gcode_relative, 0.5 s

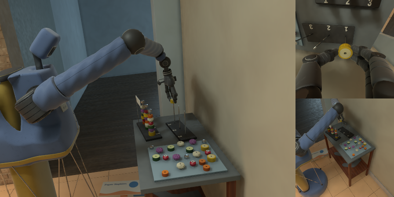R 817 208 201, 15 1 -99, -16 99 -1, 34, tips 0 -29 176, 15 27 178, -15 28 178. Base. Camera 556 -1371 736, 5 95 -31, 99 -8 -9

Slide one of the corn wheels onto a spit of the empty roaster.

G91 G1 X-0.4 Y-1.4 Z-92.5 A1.5 B-9.2 C-0.1 S18.8
